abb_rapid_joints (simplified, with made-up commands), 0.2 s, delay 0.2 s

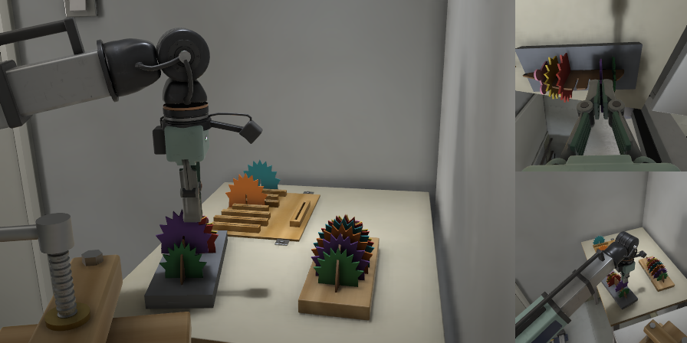R joints 64 100 99 99 1 -100 14, 336 -580 120, 1 1 -100, -98 -22 -1, 2. Torso joints 545. Base. Camera -369 -871 401, 93 25 -28, 25 -97 -3
MoveAbsJ [63.9,99.8,98.8,98.7,0.6,-100.1,13.6], v10, fine, tool0;
g_MoveTo 2.4;
Set_torso [545.2];
Set_base [0.0,0.0,0.0];

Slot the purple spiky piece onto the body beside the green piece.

MoveAbsJ [63.9,96.9,96.2,96.2,0.5,-97.1,13.6], v80, fine, tool0;
g_MoveTo 0.0;
Set_base [-0.3,0.0,0.0];
